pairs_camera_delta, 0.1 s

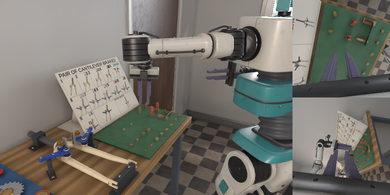R 334 -120 1162, -97 8 -22, -1 93 37, 22. L -10 19 1050, -1 93 37, 100 4 -8, 24. Base. Camera 513, 1 -93 -37

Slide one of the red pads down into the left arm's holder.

R: position x=+0 y=+0 z=+0 | L: position x=+27 y=-1 z=+32 rotation rx=-0.2 ry=+14.7 rz=+5.9
